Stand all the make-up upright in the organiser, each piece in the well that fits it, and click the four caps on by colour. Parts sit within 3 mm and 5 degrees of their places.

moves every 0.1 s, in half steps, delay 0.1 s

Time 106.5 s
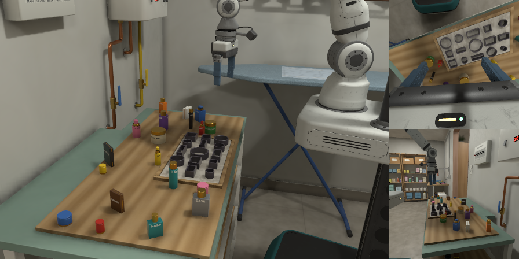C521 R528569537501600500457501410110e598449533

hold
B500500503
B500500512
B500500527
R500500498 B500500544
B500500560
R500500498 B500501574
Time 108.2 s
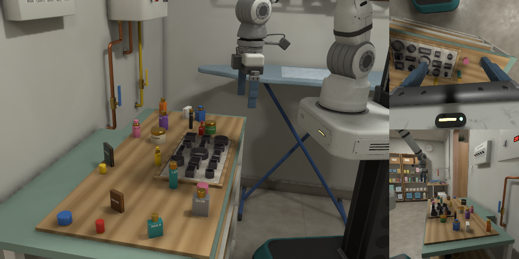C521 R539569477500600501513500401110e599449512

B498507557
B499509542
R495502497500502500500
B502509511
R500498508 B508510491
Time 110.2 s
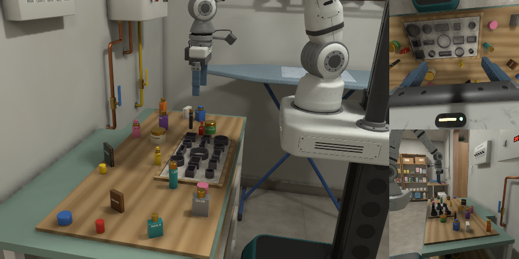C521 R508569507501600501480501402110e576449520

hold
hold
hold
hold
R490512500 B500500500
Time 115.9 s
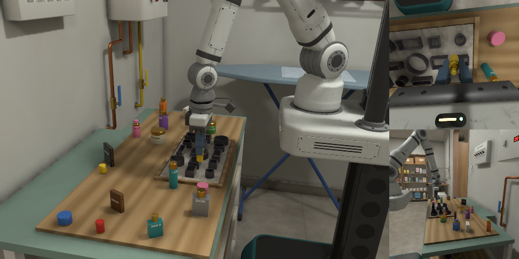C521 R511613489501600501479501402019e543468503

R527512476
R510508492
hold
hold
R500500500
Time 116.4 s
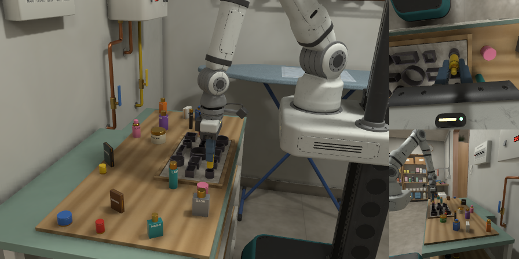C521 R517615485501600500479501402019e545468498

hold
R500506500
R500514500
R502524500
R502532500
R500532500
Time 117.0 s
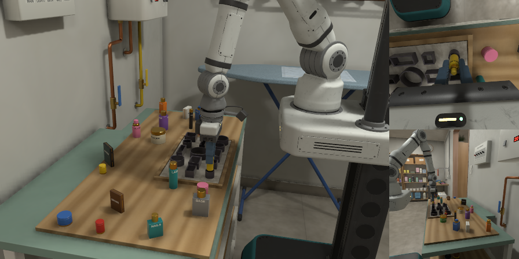C521 R517618485501600500479501402019e543470497

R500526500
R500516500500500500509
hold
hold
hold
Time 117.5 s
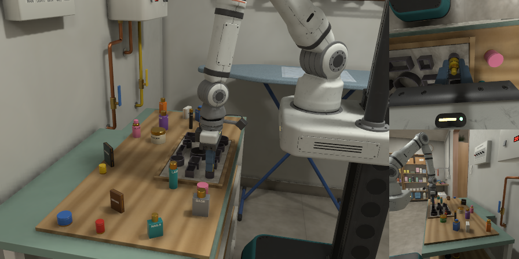C521 R517623485501600500479501402021e539475495

hold
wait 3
R500484500500500500519
R498466498
R493442487500502500500
R485430470500508500500
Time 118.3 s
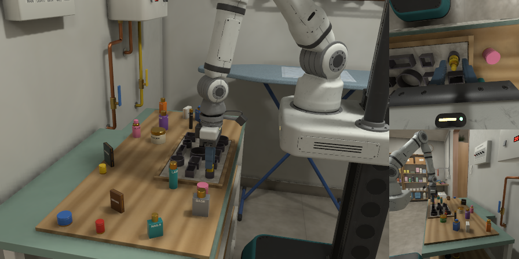C521 R517619484501600500479501402036e541472496

R472436447500520500500
R462454428500530500500
R455478416500536500500
R454494412500538500500
R454504412500540500500
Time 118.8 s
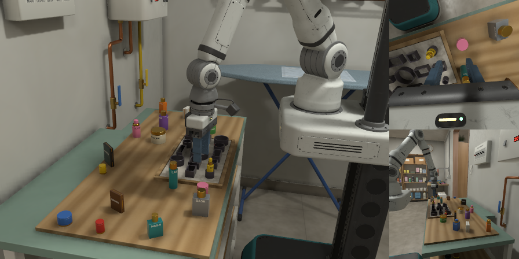C521 R508608468501600501458501409047e549467494

R452506410500538500500
R452508410500538500500
R452510410500538500500
R454510410498538500500
R454510412498538502500
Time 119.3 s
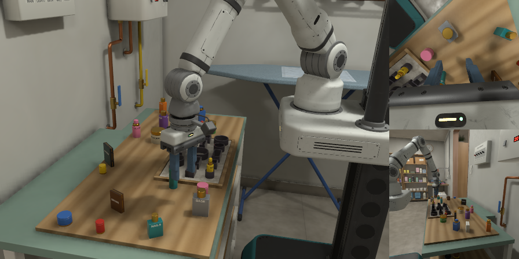C521 R496610446502600502430502429047e544477482

R454510412498538502500
R454510412500538500500
R455512416500536500500
R459514425500532500500
R472516447498522502500
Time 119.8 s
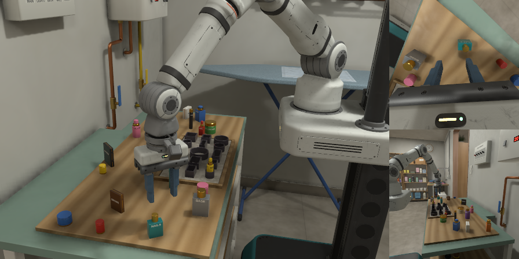C521 R485613424501600502411502455047e539492471

R483514471498512500500
R494508489
hold
hold
hold
hold
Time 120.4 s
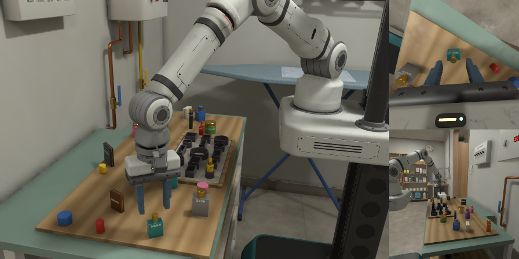C521 R482615418501600501407502463047e536499467

R502512500
R502526500
R502540500
R500544500
R500540500
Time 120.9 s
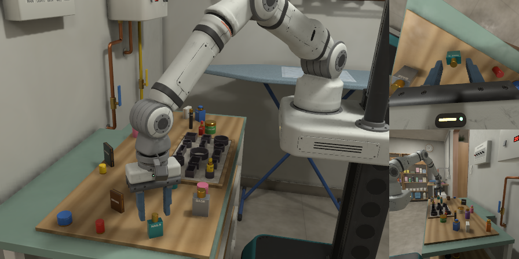C521 R482621418501600501407502462047e536502466

R500528500500500502483
R500514500
R502506500
R500500500
hold
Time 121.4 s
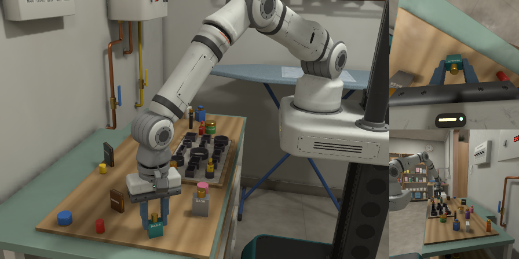C521 R482626418500600501407501462033e534506464

R500500500
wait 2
R500484502
R501464506
R506434519500496500500
R512420538500490500500
R517422560500478500500
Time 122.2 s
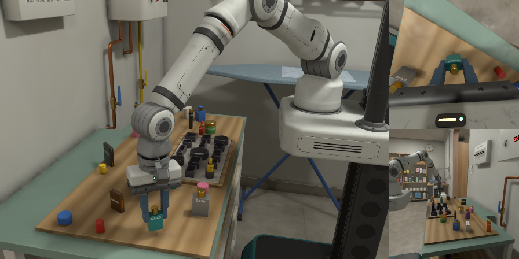C521 R483620419500600501408501462032e536500466

R523438577500466500500
R527454586500460498500
R528466592500460500500
R529476596502460500500
R529484598502460500500
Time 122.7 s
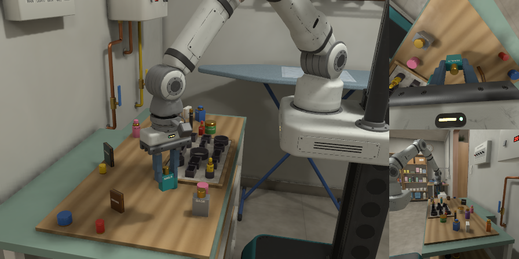C521 R488605438500600500422500438032e542481479

R529490596502460500500
R529494598500460500500
R529498598500460500500
R529504598500460500500
R527512596502458500500
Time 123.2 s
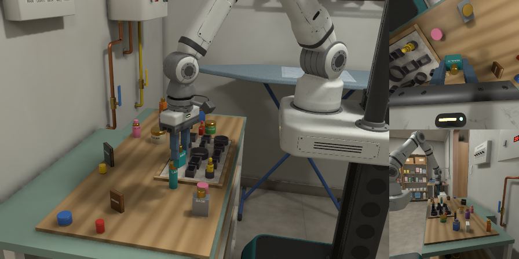C521 R496602463500600500448500414032e546470492

R526520593502460500500
R524538585502466500500
R522554571500476500500
R514556544500486500500
R506544519
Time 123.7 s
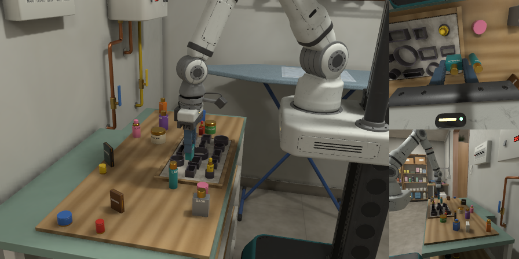C521 R502609485500600500477500403032e543468502

R503526505
hold
hold
hold
hold
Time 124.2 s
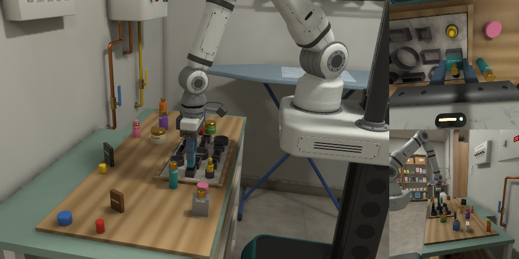C521 R503616488500600500479500402032e539472502

hold
R500508500
R500518500
R500530500
R500534500
R502530500
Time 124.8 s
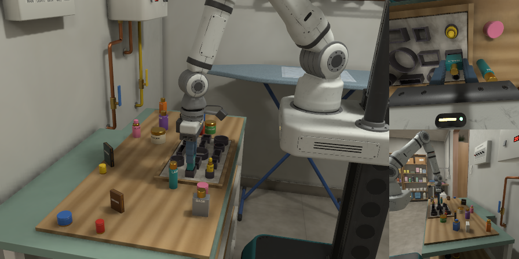C521 R503619488500600500479500402032e537474501

R500520500500500500509
R500510500
hold
hold
hold
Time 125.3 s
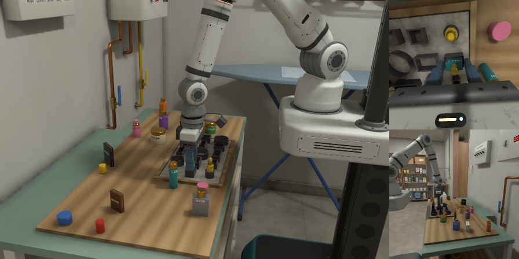C521 R503624488500600500479500402041e534477500

hold
R500486500
R500468498
R494442493
R484426485
R464430467500508500500
R444448449500516500485
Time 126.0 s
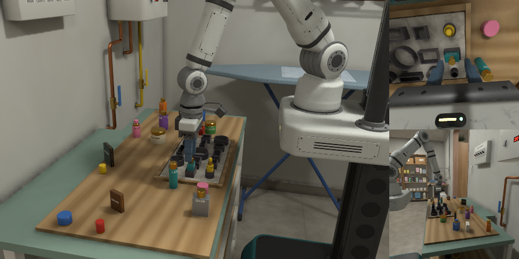C521 R502614486500600500479500402041e540471501

R430472433502522498500
R425490426500522498500
R422504425500522500500
R422510425500522500500
R423514427500522500500
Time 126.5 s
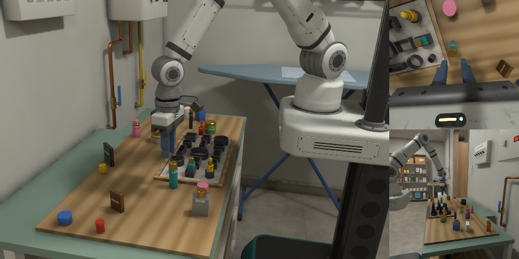C521 R485607470501600501463501407026e538476495

R423516427498522500500
R423516427498522502500
R425516426500522502500
R430520431500520500500
R438522440498516500500
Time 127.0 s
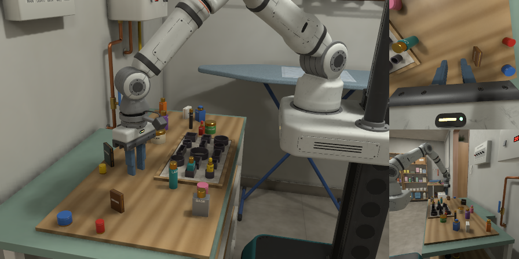C521 R465611451501600501445502416026e528493485

R457524460498510500500
R477520480
R492512493500502502500
hold
hold
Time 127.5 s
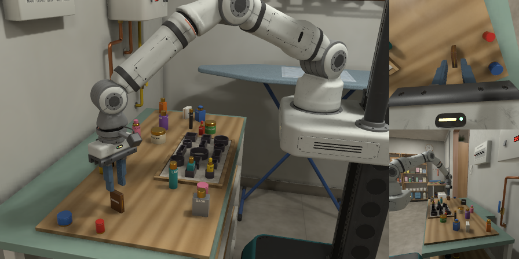C521 R456616442501600501438502421026e523506480

hold
hold
R500508500
R500518500
R500530500
R500534500
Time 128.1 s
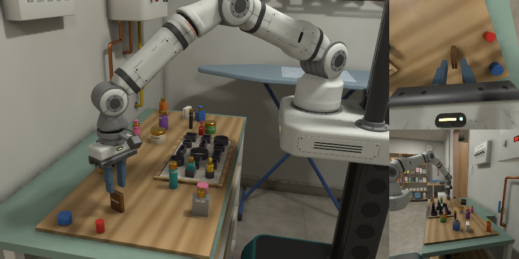C521 R456618442501600501438501421026e522507480

R502530500
R502522500500500500483
R500512500
R500506500
hold
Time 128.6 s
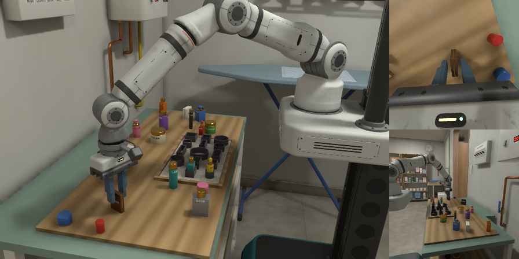C521 R456625442501600501438502421022e521511479

R500500500
hold
hold
R503484503
R509468512
R525458540498510500500
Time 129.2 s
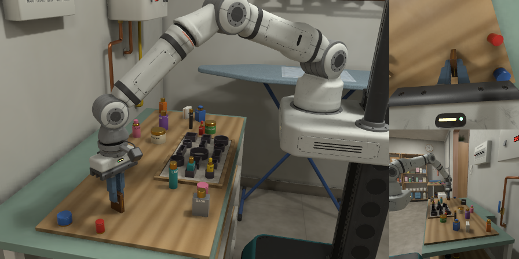C521 R456624442501600501438502421011e521511479

R544460570500522500500
R555468592500532500500
R560476599500534500500
R563486601500536500500
R565490603502536500500
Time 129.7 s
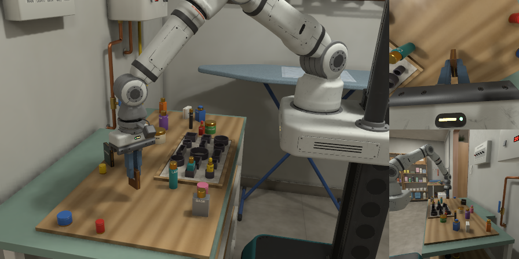C521 R466615459500600500425500434011e527492489

R565494603502536498500
R563496603500536498500
R563496603500536500500
R563496603502536500500
R563496601502536500500
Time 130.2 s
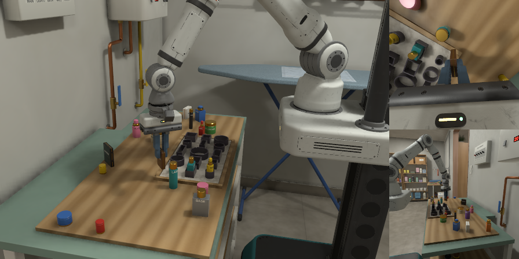C521 R482614486501600500408500461011e533478503

R563496601500536500500
R563496603500534500500
R565496603502534498500
R563498601502536498500
R561500601502536500500
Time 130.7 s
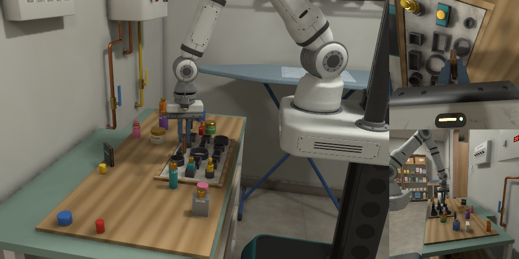C521 R498613511501600500400501491011e538469517

R560500599500534500500
R556502590500530500500
R541508565502522500500
R524512536502512500500
R509508514
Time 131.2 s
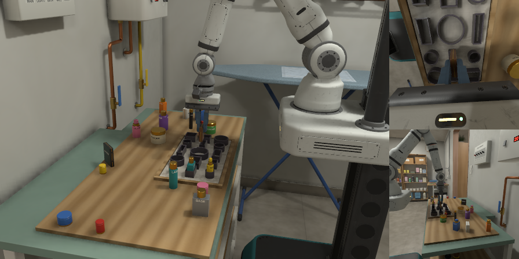C521 R512613534501600499402501519011e542466532

hold
hold
hold
R500510500
R500520500
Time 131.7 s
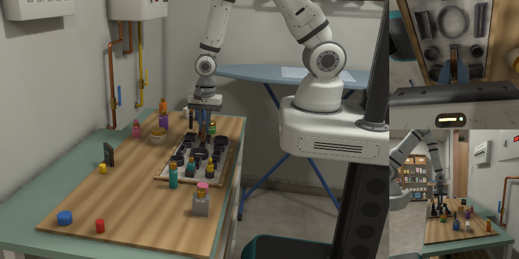C521 R514614536501600500402501521011e542466533

R500530500
R498532498
R500528500
R500520500500500500509
R500510500
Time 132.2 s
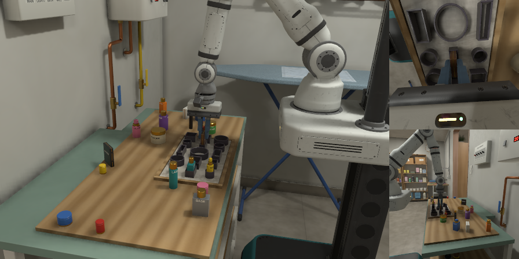C521 R513621536501600500402501521011e536471534

hold
hold
hold
hold
hold
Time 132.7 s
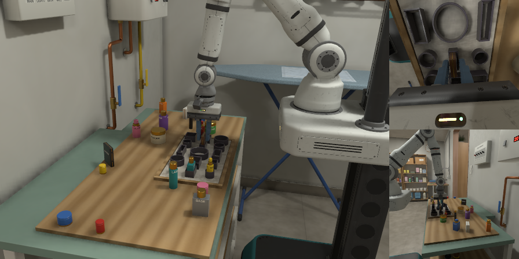C521 R513622536501600500402501521020e535472534

R502484500
R500466500
R500438502
R499424504500498500500
R492430520500494500500
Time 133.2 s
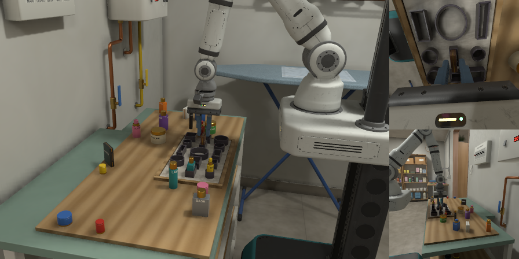C521 R513616536501600500402501521020e540468533

R484454540500486500527
R474478569500476500500
R468492591500470500500
R471498604500466500500
R475500612500464500500
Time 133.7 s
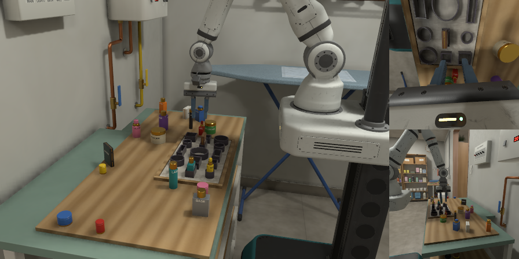C521 R509605548501600500400501506035e548462539

R483500612500464500500
R490500613502466502500
R500498613502468502500
R506498611502468500500
R512498612502468500500
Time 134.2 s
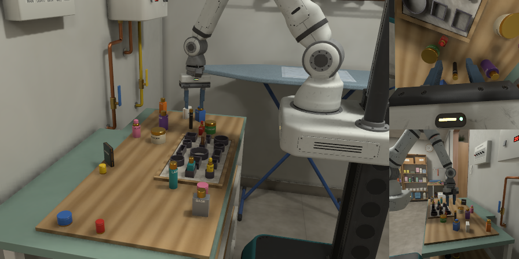C521 R505605576500600499403500476047e548467555

R516500611502468500500
R524498609502468502500
R527502605502470502500
R524514585502476500500
R519528559500482500500
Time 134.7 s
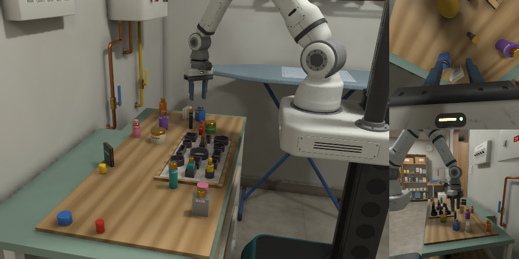C521 R509605604500600500413500450047e552471569

R511538530
R506536511
R502522502502500500500
R500508500
hold
